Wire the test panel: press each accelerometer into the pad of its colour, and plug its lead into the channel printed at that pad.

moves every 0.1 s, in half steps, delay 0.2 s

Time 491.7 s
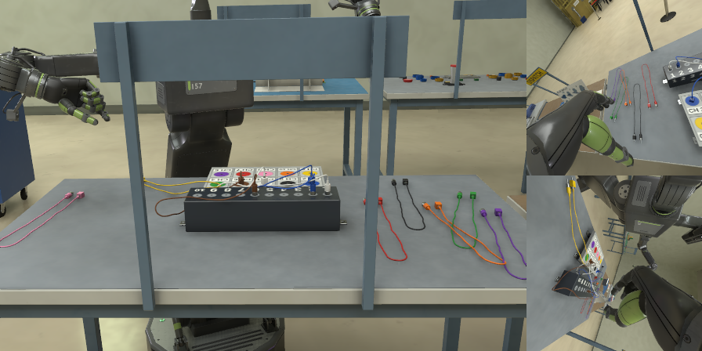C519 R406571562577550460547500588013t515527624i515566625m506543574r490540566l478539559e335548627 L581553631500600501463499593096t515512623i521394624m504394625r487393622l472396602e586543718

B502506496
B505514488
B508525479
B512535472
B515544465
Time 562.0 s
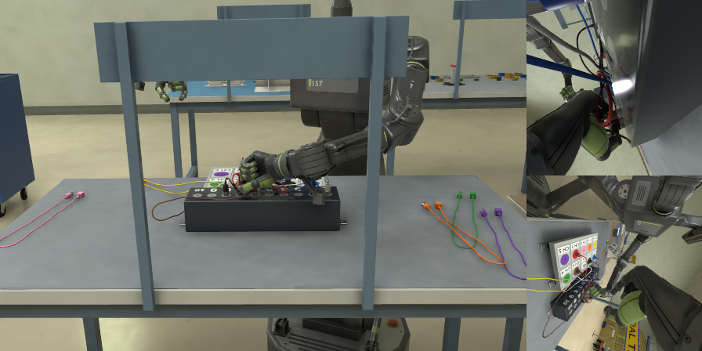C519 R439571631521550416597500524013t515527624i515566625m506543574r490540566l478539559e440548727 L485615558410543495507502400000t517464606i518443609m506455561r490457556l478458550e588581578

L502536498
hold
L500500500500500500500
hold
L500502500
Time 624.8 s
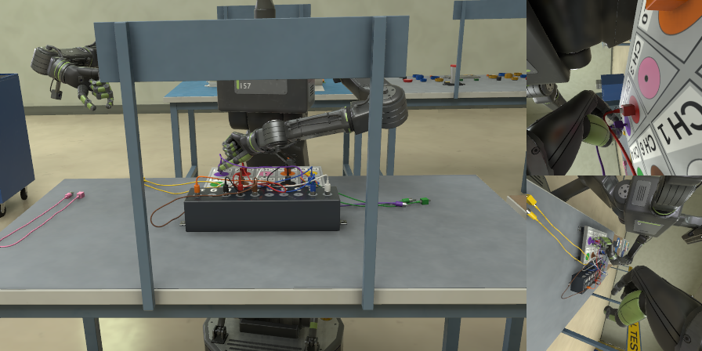C519 R394571607539550423590499544013t515527624i515566625m506543574r490540566l478539559e374548701 L474621624421561505505514401003t512466625i516442626m507455563r490457556l478458551e582573587

Lt506481494i504520493
Lt506479493i504522492
Lt506477492i503524490
Lt505479493i500522491
Lt505482494i498520492
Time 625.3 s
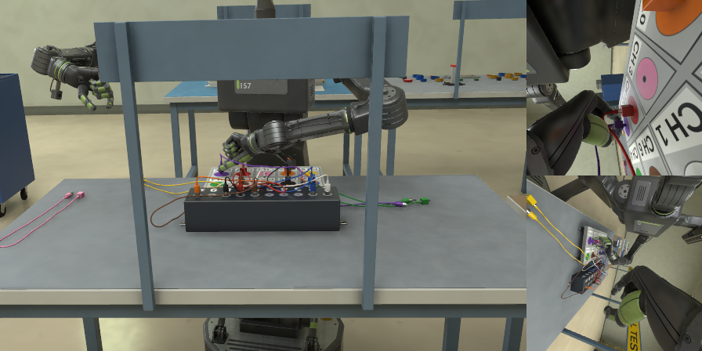C519 R394571607539550423590499544013t515527624i515566625m506543574r490540566l478539559e374548701 L474621625421561505505514401001t512465624i520442627m507455563r490457556l478458551e582573587

Lt505484495i500518493
Lt505484495i503517494
L502498502t504485496i502516495
hold
hold
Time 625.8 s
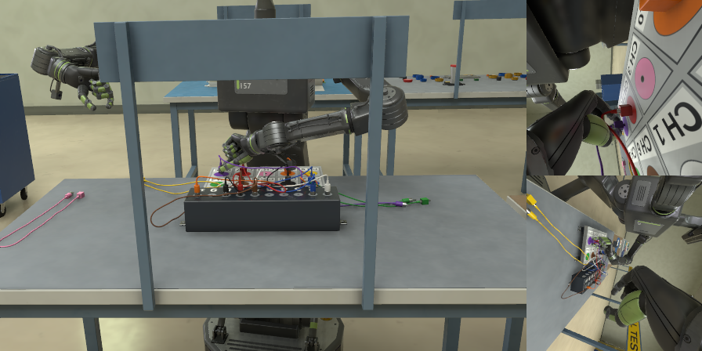C519 R394571606539550423590499544013t515527624i515566625m506543574r490540566l478539559e374548701 L474622624421562505505514401002t512466625i517442627m507455563r490457556l478458551e582573587

L502500502
L502504502
L502506500
L500506500
Lt505482495i503517494
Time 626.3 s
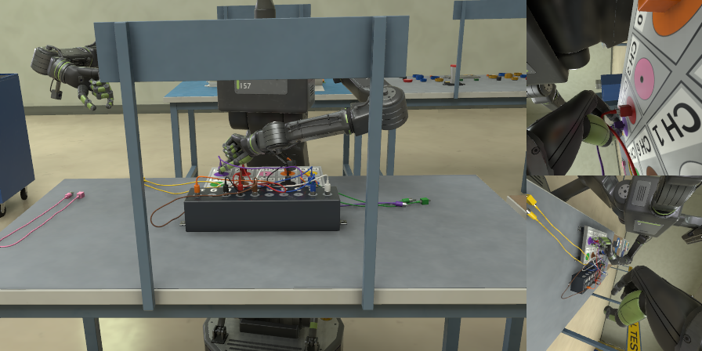C519 R394571607539550423590499544013t515527624i515566625m506543574r490540566l478539559e374548701 L474622624421561505505514401003t512467625i516443627m507455563r490457556l478458551e582573587

Lt505480494i503520493
Lt506478492i504522491
Lt506476492i505525490
Lt506475491i505526489
Lt505481493i503519492m500500502r500501502l500500501
L500498502t505495498i501504497m500502506r500502506l501502503
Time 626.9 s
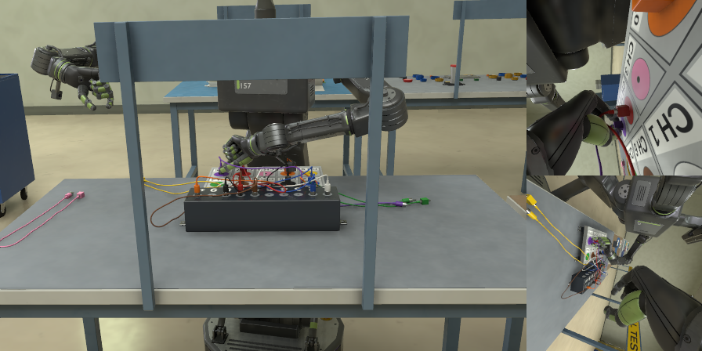C519 R394571607539550423590499544013t515527624i515566625m506543574r490540566l478539559e374548701 L474623624421561505505514401002t511466625i516442627m507455563r490457556l478458551e582574587

Lt504505499i499493498m499501507r500502505l501502507
L502496502498500500500t504507500i499491499m499501508r500502507l500501504
L502490504492500499500t503507500i499491500l500501502
L500482504486500497500m500501503r500501504l500500502e483454481
L496478504482500497500t500501500i500499500m500500502
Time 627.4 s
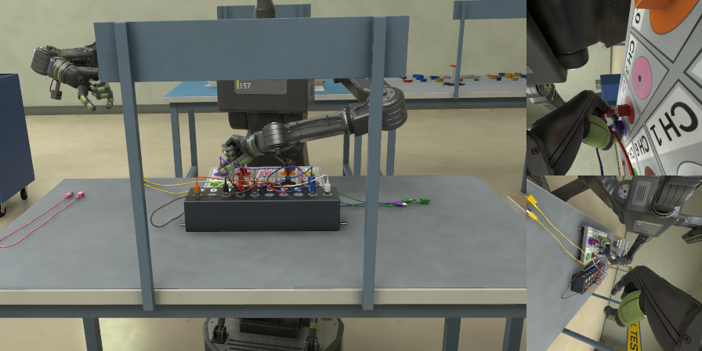C519 R394571607539550423590499544013t515527624i515566625m506543574r490540566l478539559e374548701 L473622624421562504505513401010t515471624i515436625m506456572r490460563l478460557e581574587

L496478504482500497500
L500484504l500500501
L502492502496500500500
hold
Ll501500501
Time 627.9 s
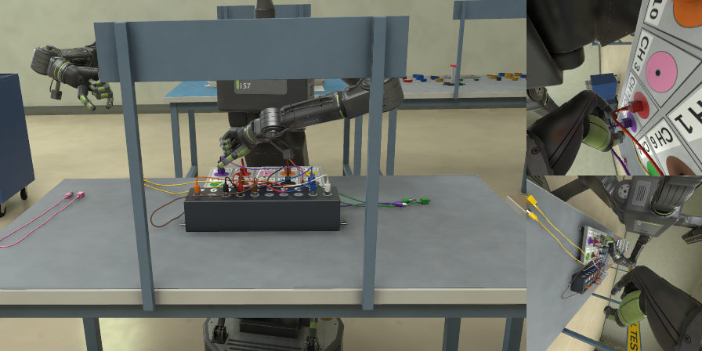C519 R394571607539550423590499544013t515527624i515566625m506543574r490540566l478539559e374548701 L472618625423564496505500400013t515473624i515433625m506456574r490460566l478461559e577561583

hold
hold
L502500502t500495500i500505500
hold
L504502502t500495500i500505500
Lt500495500i501505500
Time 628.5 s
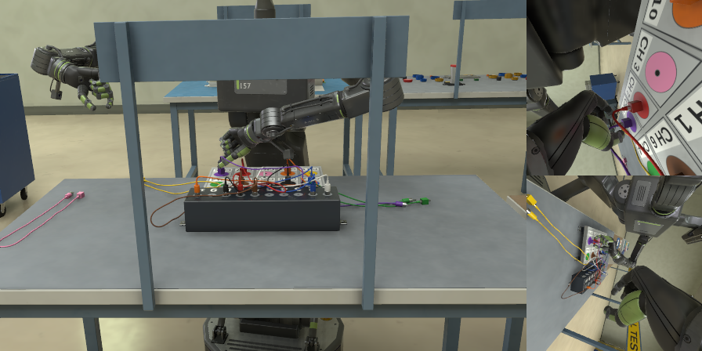C519 R394571607539550423590499544013t515527624i515566625m506543574r490540566l478539559e374548701 L472618625423564496505500400010t515471624i515435625m506456574r490460566l479461560e577561582

L502500500t500496500i501505500
L502500500t500496500i501505500
L502502502t499495500i500505500
L502504500i500505500
L502506500t500500499i500505500
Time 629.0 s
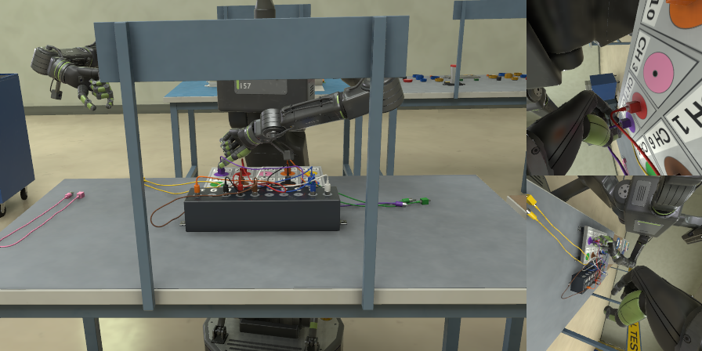C519 R394571607539550423590499544013t515527624i515566625m506543574r490540566l478539559e374548701 L473619625423564496505500400000t515465625i516443626m506456574r490460566l479461560e577562583

L502510500t502495498i501505498
L502514498t503486495i503513494m500500497r500499498l500500498
L502518496t504477491i504520490r500500497
L504520496t504476491i504522490m500500497l500500497
L504522496m500500497r500500497
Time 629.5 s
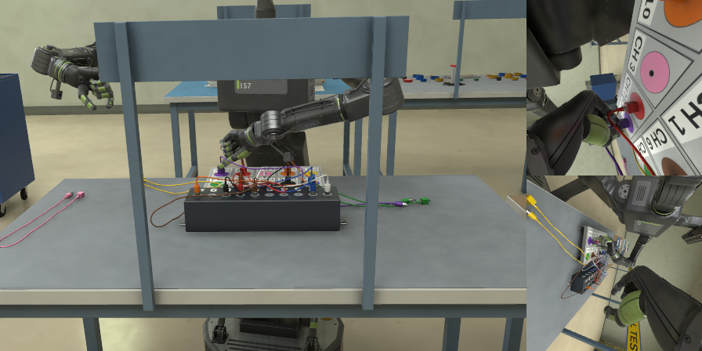C519 R394571607539550423590500544013t515527624i515566625m506543574r490540566l478539559e374548701 L472620625422563496505500400000t513462624i516445626m506456573r490460565l479461559e577563583

L506522496m500500497r500500497l501500498
Lm500500497r500500497l501499498
Li504522490m500500497r500500497l501499498
hold
L504520496t505480492m500500498r500500498l500500498
L504510496t505487495i503515494m500500501r499500500l500501500
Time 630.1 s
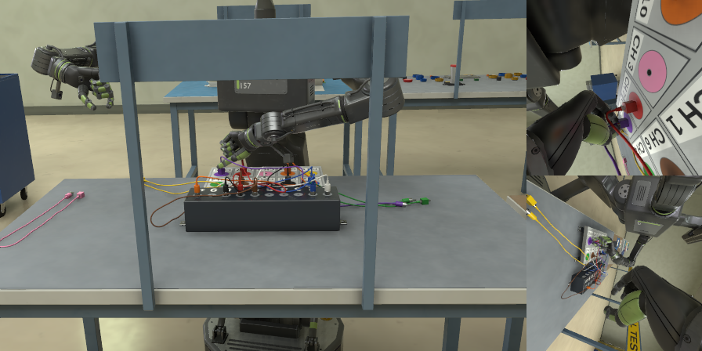C519 R394571607539550423590499544013t515527624i515566625m506543574r490540566l478539559e374548701 L472620624422562496505500400000t512460623i516445625m506456568r491460560l479460554e578565583

L506500498t504500499i501501498m500501504r499500503l500500503e492484495
L504500498t503510501i499492500m500502505r500500504l500501504
L506498498t502511501i498490500m500501504r500501504
L520488502t501511501i498490500r500500502
L534476505t500505500i499492500m500500502r500500502l500500502
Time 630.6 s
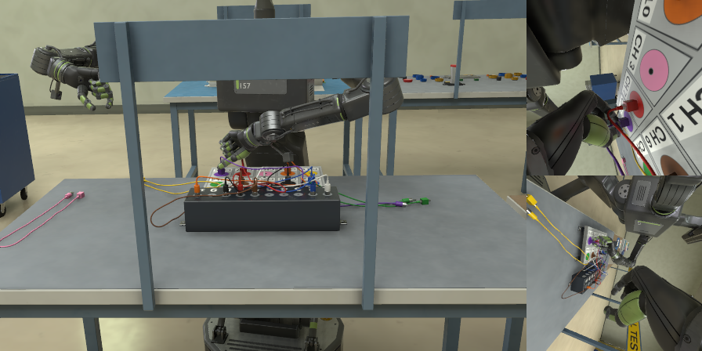C519 R394571606539550423590499544013t515527624i515566625m506543574r490540566l478539559e374548701 L472620624423563496505500400000t515465624i516442625m506457571r490460562l479460557e577563583

L548458506t500501500i500498500m500499502
L554446504t500499500i500501500r500500502l500500502
L550442504e557460516
L542442503i500502500r500499501e545464517
L528454502e533472513
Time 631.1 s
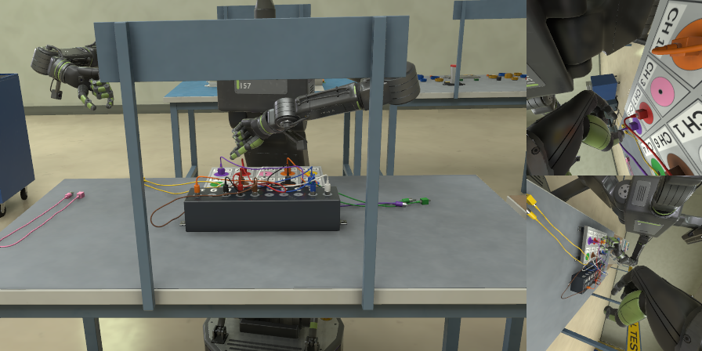C519 R394571607539550423590499544013t515527624i515566625m506543574r490540566l478539559e374548701 L483611624423564496506500400011t515472624i515434625m506457574r490461565l478461559e588557585

L518468501
L508482503
L504492502
hold
hold
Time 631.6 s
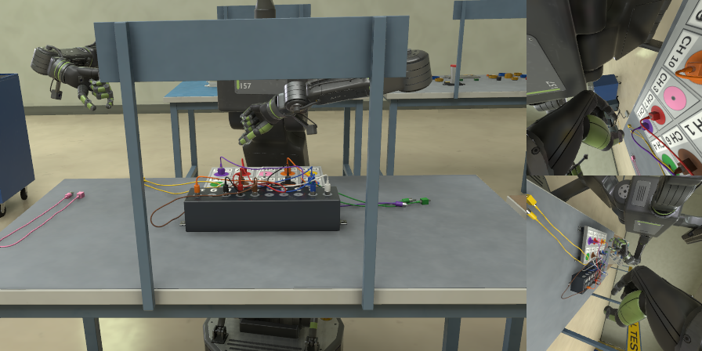C519 R394571607539550423590499544013t515527624i515566625m506543574r490540566l478539559e374548701 L488601625423564496505500400011t515471624i515435625m506457574r490460566l478461560e595551588

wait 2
Lt500504501i499494502
Lt500516502i499481502
Lt500530501i500468500
Lt500535498i501467497
Lt500526496
Lt500514497
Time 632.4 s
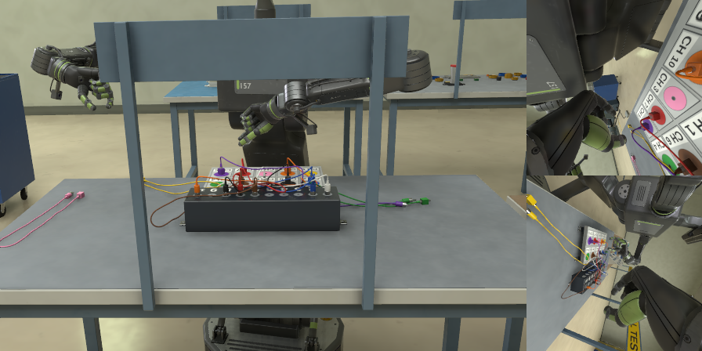C519 R394571607539550423590499544013t515527624i515566625m506543574r490540566l478539559e374548701 L488602625423564496505500400034t515486626i514416627m506456574r490460566l478461560e596551589

hold
hold
L525498492499502492500t500490501i499505501
L552498480500502480500t500488501i499511501
L581496466498502470500t500486501i500513501e544464527
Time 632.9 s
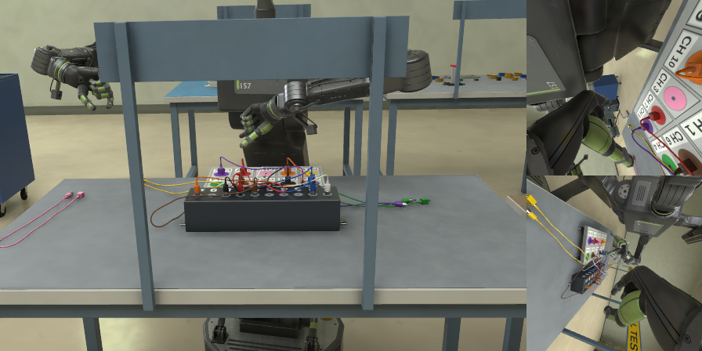C519 R394571607539550423590499544013t515527624i515566625m506543574r490540566l478539559e374548701 L488602625423564496505500400072t515512623i515395624m506456574r490460566l478461560e596551588

L599498459499504462500t500490496i500513494e550460532
L608498456499504458500t500489490i500512488e546464534
L610498454497504456500t501487483i501512483e536466531
L612498452497504456500i502510488e528472528
L614500452497504454500t501489491i502510494e522478524
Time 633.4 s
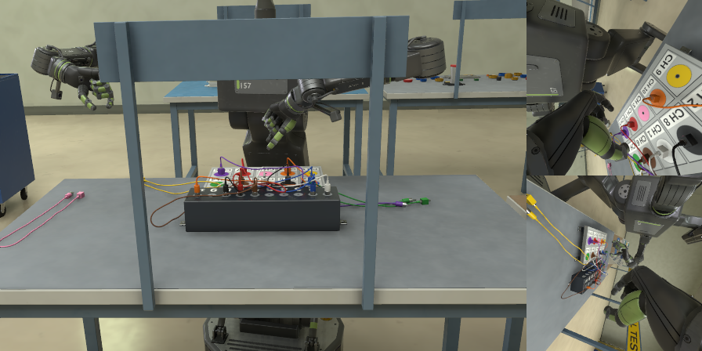C519 R394571607539550423590499544013t515527624i515566625m506543574r490540566l478539559e374548701 L510602616444582497502498400042t515493621i515415620m506456574r490460566l478461560e607543596

L614500452497504454500t501490497i501510499e520480522
L614500452497504454500t501490499i500505500e515482517
L614500452499506454500t500498500i500504500e507488511
L612504452497506454500e504488506
L612512452498504452500t500502500
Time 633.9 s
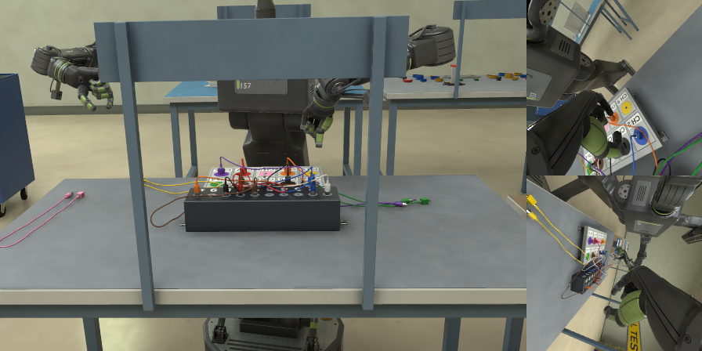C519 R394571607539550423590499544013t515527624i515566625m506543574r490540566l478539559e374548701 L542603603481598497496497400018t517476607i517431608m506456574r490460566l478461560e614537603

L606524456498504452500t500498500
L593554461498506450500t500498499i501504499
L577582468498506450500t500497500i500501500e463518461
L558596474497506454500t501496498i501504498m500500499r500500499l501500499e448526450
L541594483497504462500t500499500i499498500m500500501r500500501l501500500e449534454
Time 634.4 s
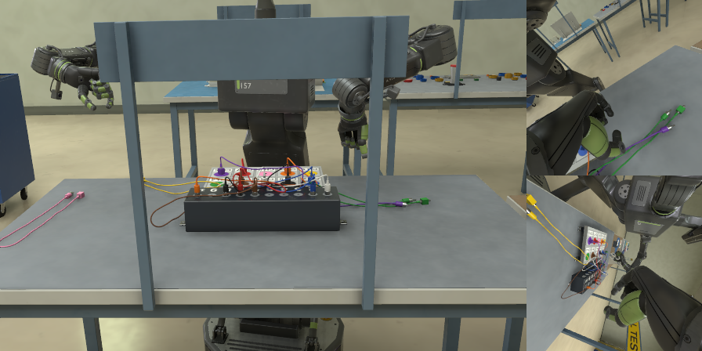C519 R394571607539550423590499544013t515527624i515566625m506543574r490540566l478539559e374548701 L571609591523597496490499400015t517475607i517433608m506456574r490460566l478461560e614538603

L525576492496504476500m500500501
L512552497497502490500m500500501r500500501
L504526500
hold
hold
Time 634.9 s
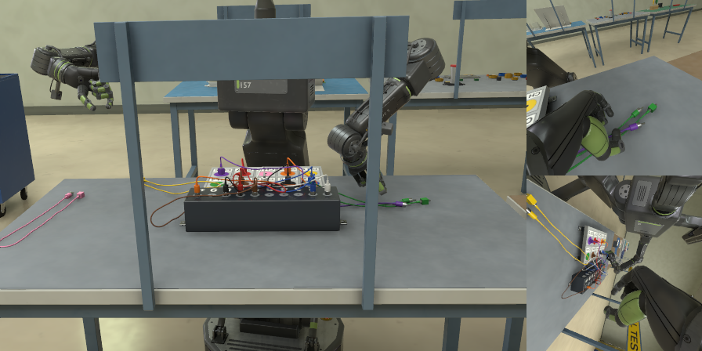C519 R394571606539550423590499544013t515527624i515566625m506543574r490540566l478539559e374548701 L582630586550587494487500401014t517473606i517433607m506456575r490460566l479461560e603545593

hold
L502498500500500500500t500498500i500501500
Lt500497499i500503499m500500499r500500499l500500499
Lt500497500i500503500l499500500
Lt501496499i501504499m500500499l500500499
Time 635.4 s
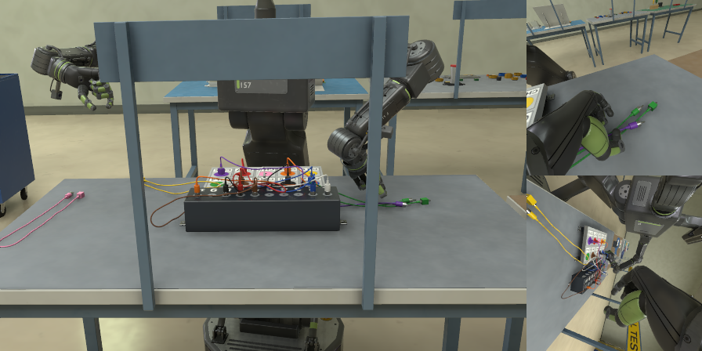C519 R394571607539550423590499544013t515527624i515566625m506543574r490540566l478539559e374548701 L582631586550587494487500401013t517473606i517433607m506456575r490460566l479461560e603546593

Lt500500501i500501501m500500501l500500501
Lt501498499i501504499m500500499l500500499
Lt500502501i500500501m500500501r500500501l500500501
Lt500501500i500499500
Lm500500501
hold
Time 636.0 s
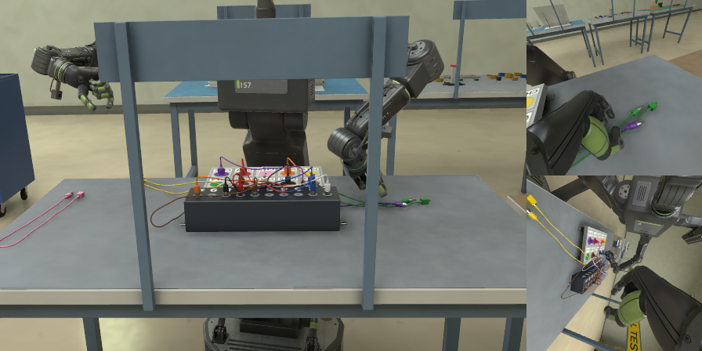C519 R394571607539550423590499544013t515527624i515566625m506543574r490540566l478539559e374548701 L582631586550587494487500401008t518470606i518437607m506457574r490460566l478461559e603546593

hold
L520510496500508500500
L539522491500514500500
Re500502498 L547530490500514500500e519524513
L541534491500512500500e521532516
L526530496500508500500
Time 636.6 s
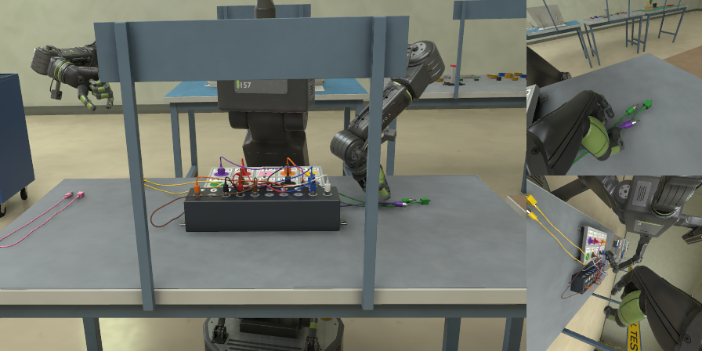C519 R394571607539550423590499544013t515527624i515566625m506543574r490540566l478539559e374548701 L586633585549587491482500402009t518471606i518435607m506457575r490460566l479461560e604547593

L512522499
L502512500
hold
Li499500501
hold
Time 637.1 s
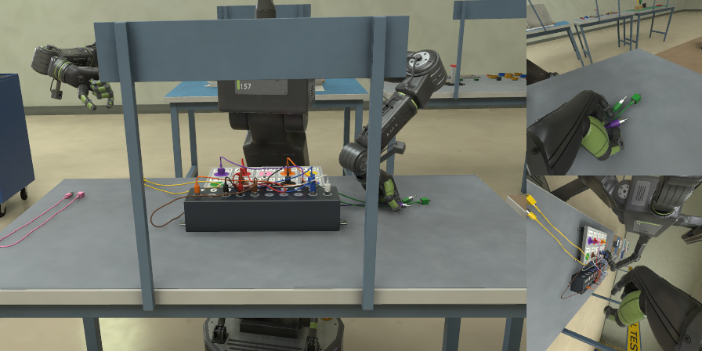C519 R394571607539550423590499544013t515527624i515566625m506543574r490540566l478539559e374548701 L591640583549587489476501403009t518471606i518436607m506457575r490460566l479461560e606552595

Lt500496501i500504501
hold
Lt500496500i501505500
Lt500497500i501505500
Li501505500
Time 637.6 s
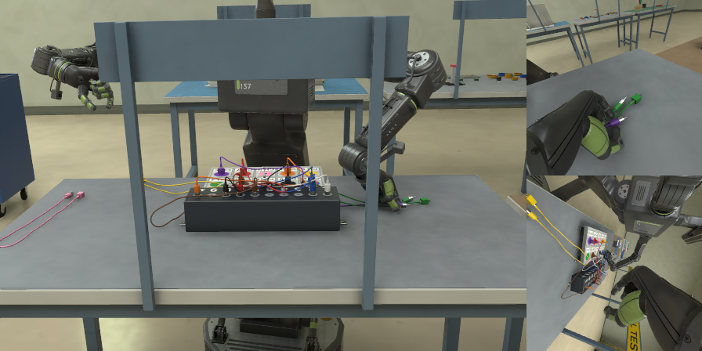C519 R394571607539550423590499544013t515527624i515566625m506543574r490540566l478539559e374548701 L591640583549587489476501403006t518468607i518437608m506457575r490460566l479461560e606552595

Lt499503500i500505500
Li500506499
Lt501490494i502511493m500500498r500500498l500500498
Lt503477487i505519486m500500497r500500497l501500497
Lt504470480i506525478m500500497
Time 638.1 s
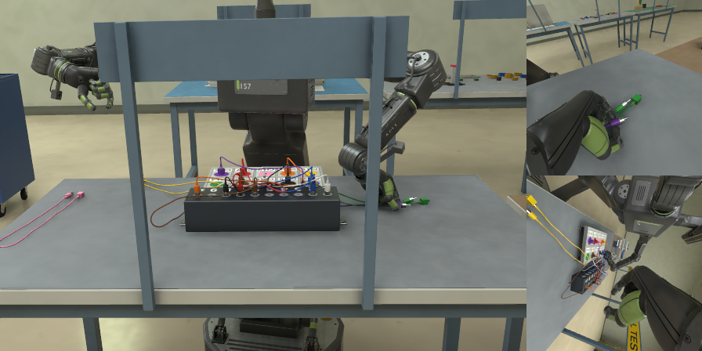C519 R394571607539550423590499544013t515527624i515566625m506543574r490540566l478539559e374548701 L591640584549587489476501403005t517469607i518442609m506457575r490460566l479461560e606552595

Lt504472482m500500497r500500497l501499497
Lm500500497r500500497
Lm500500497l500500498
Li506527478m500500497r500500497l500500498
Lt503474481m500500497l500500498
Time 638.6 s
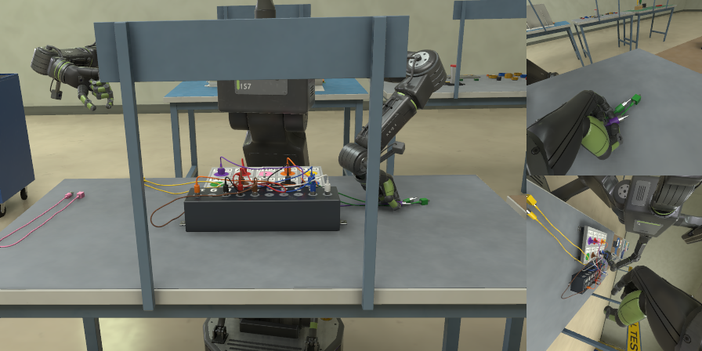C519 R394571607539550423590499544013t515527624i515566625m506543574r490540566l478539559e374548701 L591640583549587489476501403000t519463605i519442608m507456570r490460562l479460556e606552595

L504498500
L504484500m500500497r500499497l500499498
L504468502
L502464502t502477485i506526481m500500497l500499498
L500470502t502481488i505523484m500500497r499499498l500499498
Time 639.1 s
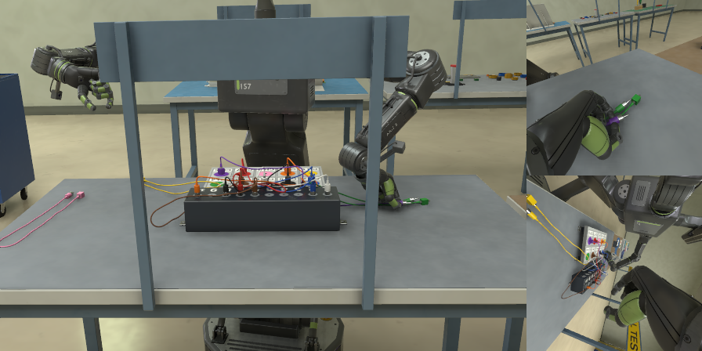C519 R394571607539550423590499544013t515527624i515566625m506543574r490540566l478539559e374548701 L591640583549587489476501403000t519463604i518441608m507456566r491460559l479460554e606552595

L500482502t501484491i504519488r499499498
Lt500488493i503516490m500499498l500499498
L502498500m500498499r500498499l500499499
hold
L502500502
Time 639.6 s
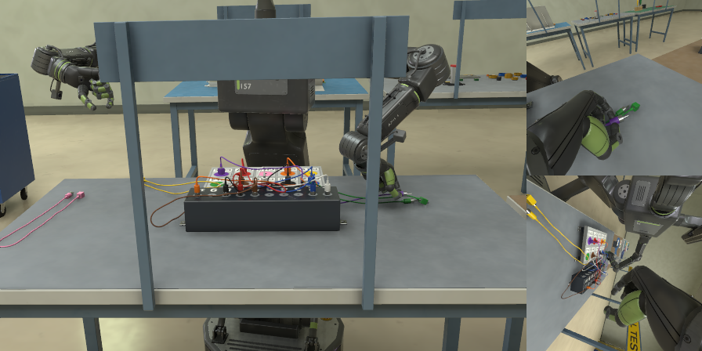C519 R394571607539550423590499544013t515527624i515566625m506543574r490540566l478539559e374548701 L591633583549587488476500403000t519463605i518441609m507456562r490458556l478458551e608549597

L502512502
L502528502t502486493m500500501l500501501
L500532500
L500528500
L502516502
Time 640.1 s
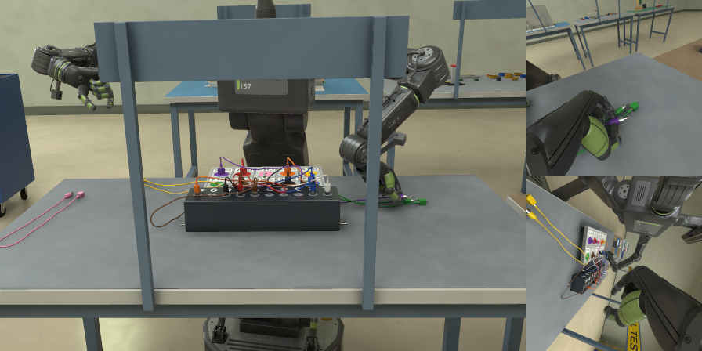C519 R394571607539550423590499544013t515527624i515566625m506543574r490540566l478539559e374548701 L592636583549587488476500403001t517464605i520442609m507454561r490457555l478458550e607551596

L502504502
Lt502484492i502517490r500500501
Lt503481489i503519487
Lt503480488i503520486
Lt502485491i503515490m500501503r500501502l501500501
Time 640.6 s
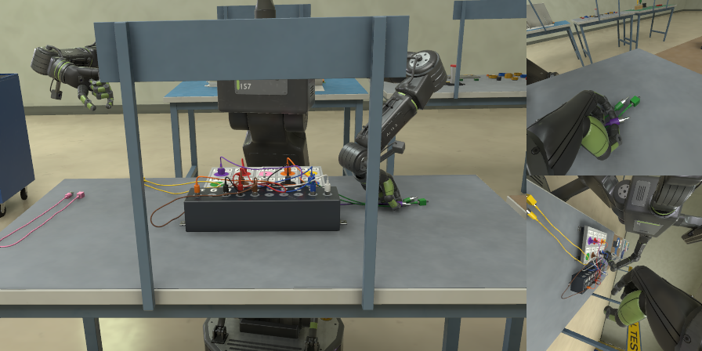C519 R394571607539550423590499544013t515527624i515566625m506543574r490540566l478539559e374548701 L591640583549587488476500403001t517464606i520442608m507454562r490457555l478458551e606553595

Lt501496497i501504496m500502507r500502505l501501503
Lt500504500i499495499m500501507r500501506l501503506
Lt500506501i498493500m500501508r500501504l500502505
Lt500506502i499493501m500500506l500501503
Li499495501m500501504r500500502l500500502
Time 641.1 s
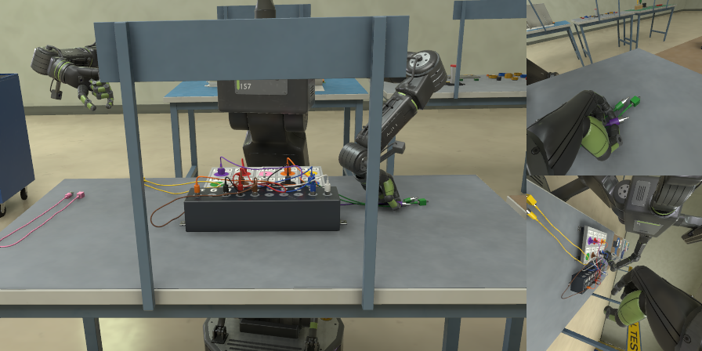C519 R394571607539550423590499544013t515527624i515566625m506543574r490540566l478539559e374548701 L591640583549587488476500403001t517465605i519442608m507456567r490458559l478459553e606553595

Lt500501500i499496500m500500502
Lt500499500r500500502l501500502
Li500499500r500500502
L502498502t500499500l501500502
L502494502r500501501l500500501
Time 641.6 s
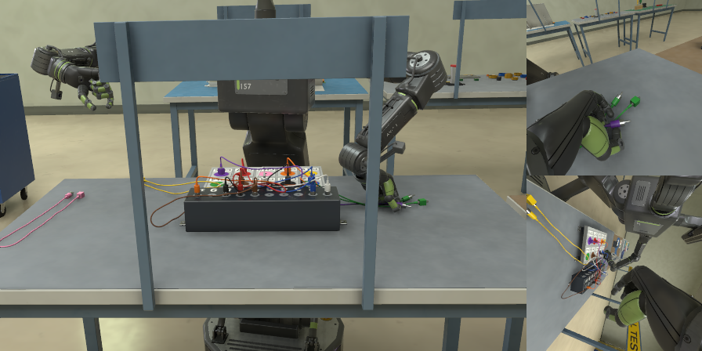C519 R394571607539550423590499544013t515527624i515566625m506543574r490540566l478539559e374548701 L591640583549587488476500403011t517471607i517434608m507457574r490459564l478461558e606553595

L502492502i500501501r500501501
Li500502500
hold
hold
L502498498t500499500i500503500
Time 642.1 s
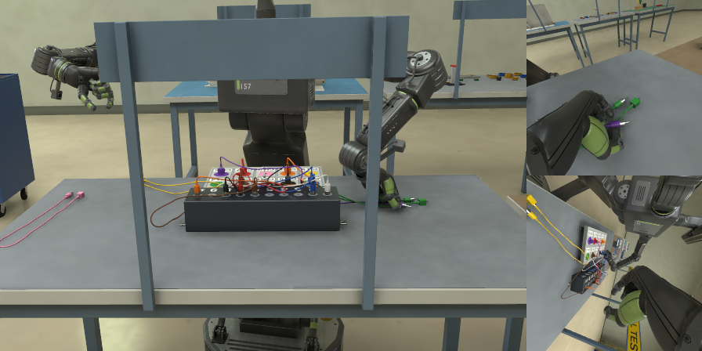C519 R394571607539550423590499544013t515527624i515566625m506543574r490540566l478539559e374548701 L591639583549587488476500403009t517470607i517434608m507457574r490460566l479461560e607552596

L500496496t500496500i501505500
L500496496i501505500
Li501505500
Lt500498500i500505500
Lt500498500i500505500
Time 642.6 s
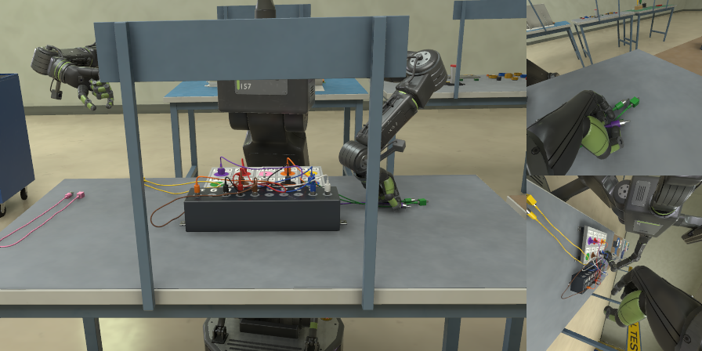C519 R394571607539550423590499544013t515527624i515566625m506543574r490540566l478539559e374548701 L591639583549587488476500403004t517467607i518439608m507457574r490460566l479461560e606552595

Lt500502499i500501499
Lt500497497i501505497m500500499r500500499l500500499
Lt501492496i502508496m500500497r500500497l501500497
Lt501489495i502510495
Lm500500497r500500497l501499497
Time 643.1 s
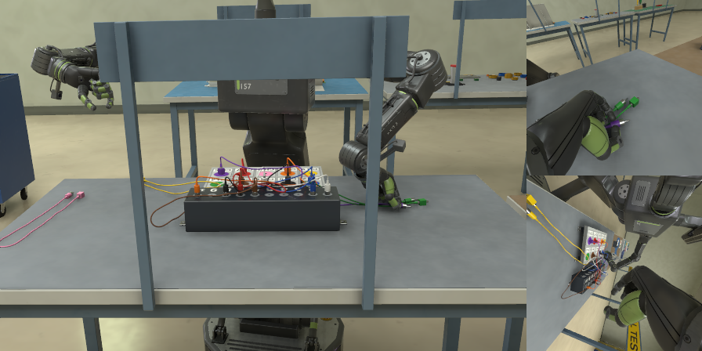C519 R394571607539550423590499544013t515527624i515566625m506543574r490540566l478539559e374548701 L591639582549587488476500403002t517467606i518443608m507457574r490460566l479461559e606552595

Lm500500497r500500497l501500497
Lm500500497
Lm500500497r500500497l500500498
hold
Li502511494m500500497r499499497l500499498
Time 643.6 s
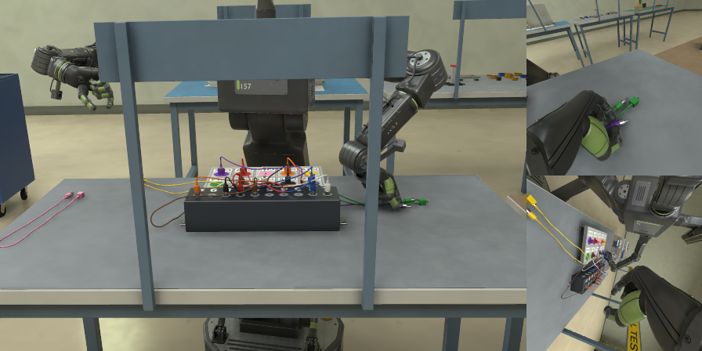C519 R394571607539550423590499544013t515527624i515566625m506543574r490540566l478539559e374548701 L591639582549587488476500403002t518467607i519443608m507457569r491460561l480461555e606552595

L500492500
L500484496m500500497l500499498
L500480494
L500482496m500499498r500499499l500499499
L502488498
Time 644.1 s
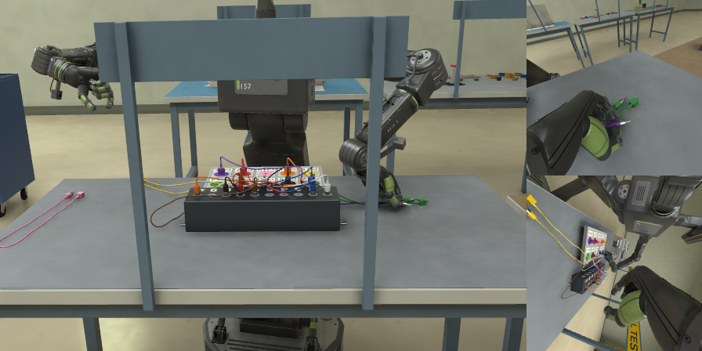C519 R394571607539550423590499544013t515527624i515566625m506543574r490540566l478539559e374548701 L591637582549587488476500403002t518467607i520444609m507457565r490459558l479460552e607552596

L502494500
Lm500499499r500499499
hold
L500500498
L497504482e485500489
L495508465e475500482
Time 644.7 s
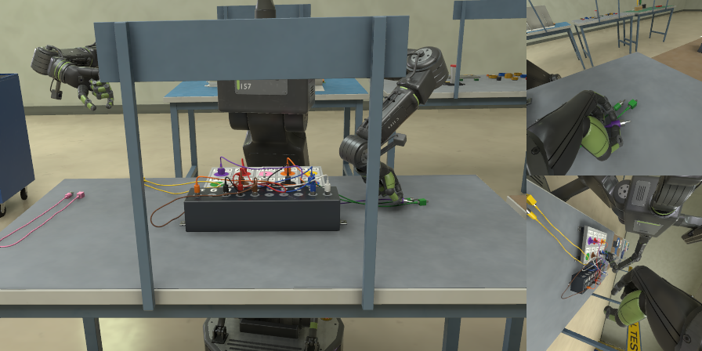C519 R394571607539550423590499544013t515527624i515566625m506543574r490540566l478539559e374548701 L591635581549587488476500403002t518467607i520444609m507455563r490458556l478459551e607550596

L495516465e473506482
L498522476
L501514488
hold
hold
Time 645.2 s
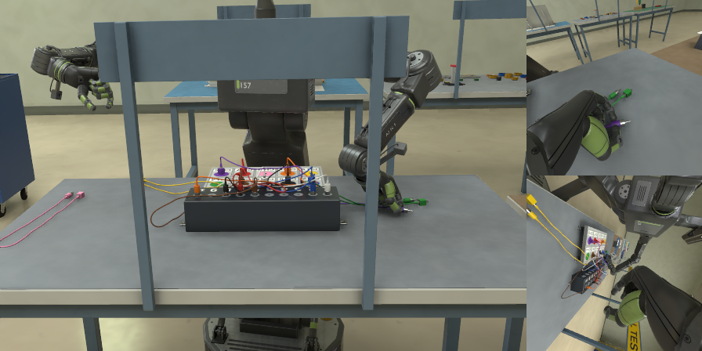C519 R394571606539550423590499544013t515527624i515566625m506543574r490540566l478539559e374548701 L590639574549587489476501403002t518467607i520444609m507455563r490458556l478459551e601552592

hold
Lt501491496i500509495
Lt500497498i500503498
Lt500501500i500499500
L500500502t500503500i500497500
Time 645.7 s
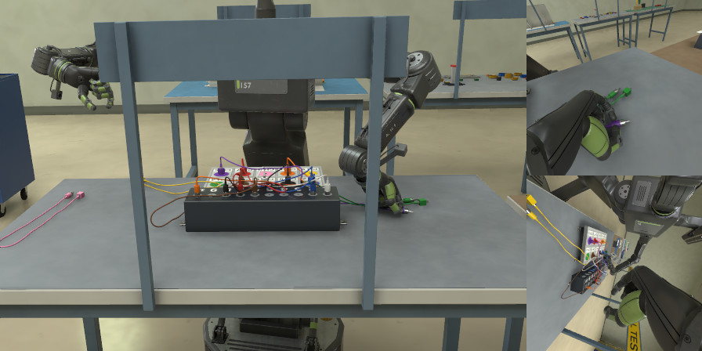C519 R394571607539550423590499544013t515527624i515566625m506543574r490540566l478539559e374548701 L590639574549587488476500403002t518467607i519443609m507455563r490458556l478459551e601552592

Lt500506500i500495500
Lt500506500i499491500m500501505r500502503l500501503
Lt500503499i499493499m500501506r500502506
Li498496499m500500506r500502506l501503504
Lt500499500m500500506r500500503l501501505
